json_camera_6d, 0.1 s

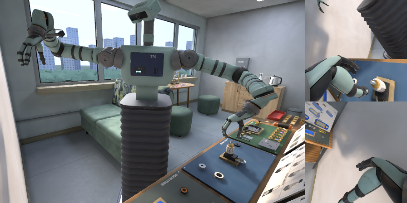R -471 -156 626, -3 97 25, -3 25 -97, 81, tips 13 -10 103, 18 89 104, 3 90 105. L 340 141 668, -3 97 25, 99 0 12, 46, tips 13 -10 105, 20 -68 105, 5 -68 106. Base. Camera 421, 4 -97 -25
{"right": {"position": [-0.471, -0.156, 0.626], "rotation": [0.999, 0.039, -0.020, -0.029, 0.247, -0.968], "gripper": 0.081, "thumb": [0.013, -0.010, 0.103], "index": [0.018, 0.089, 0.104], "middle": [0.003, 0.090, 0.105]}, "left": {"position": [0.340, 0.141, 0.668], "rotation": [-0.113, -0.255, 0.960, 0.993, 0.001, 0.117], "gripper": 0.046, "thumb": [0.013, -0.010, 0.105], "index": [0.020, -0.068, 0.105], "middle": [0.005, -0.068, 0.106]}, "base": [0.000, 0.000, 0.000]}

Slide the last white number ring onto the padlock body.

{"right": {"position": [-0.471, -0.156, 0.626], "rotation": [0.999, 0.038, -0.020, -0.029, 0.248, -0.968], "gripper": 0.081, "thumb": [0.013, -0.010, 0.103], "index": [0.018, 0.089, 0.104], "middle": [0.003, 0.090, 0.105]}, "left": {"position": [0.313, 0.155, 0.636], "rotation": [-0.422, -0.244, 0.873, 0.906, -0.080, 0.416], "gripper": 0.046, "thumb": [0.013, -0.010, 0.105], "index": [0.020, -0.069, 0.105], "middle": [0.005, -0.069, 0.106]}, "base": [0.000, 0.000, 0.000]}
